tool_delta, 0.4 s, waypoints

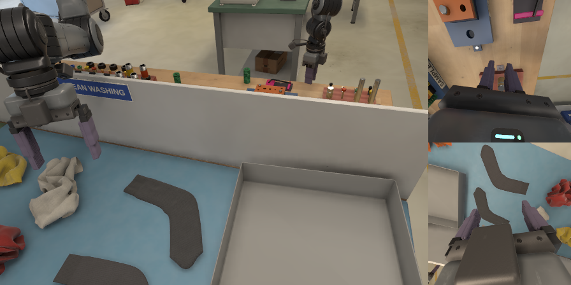R -300 341 376, 4 97 -24, -99 0 -16, 94. L 335 631 1057, -1 100 0, 59 1 81, 25. Base. Camera 727, -6 66 75, 100 9 0

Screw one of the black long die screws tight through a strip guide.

R500500500 L433571515499499526500 B500500500
